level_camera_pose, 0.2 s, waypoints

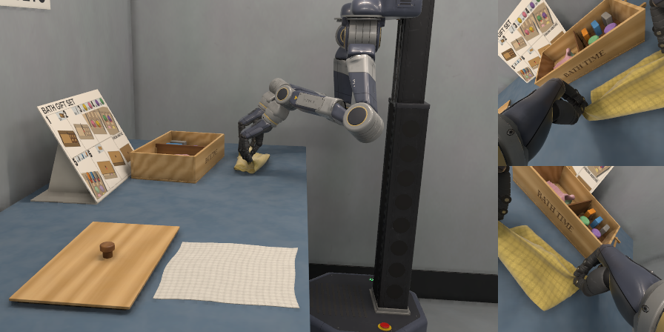R 7 418 1903, -1 100 -4, -99 -1 -10, 0, tips 15 35 124, 21 49 125, 7 46 125, -12 47 122, -28 49 110. L 15 418 1698, -1 100 4, 100 2 -4, 0, tips 15 -53 119, 22 -57 127, 3 -56 126, -13 -47 121, -27 -49 109. Base. Camera 475, 0 26 97, 100 -2 0
R502605726499600496401499490000t500500500i500500500m500500500r500500500l500500500 L504604675499600504600502496000t500500500i500500500m500500500r500500500l500500500 B500500500

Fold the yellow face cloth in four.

R503599726496600496400496496000t504532484i497481490m497491495 L503599674496600504600504494000t505482489i497522490m501512494
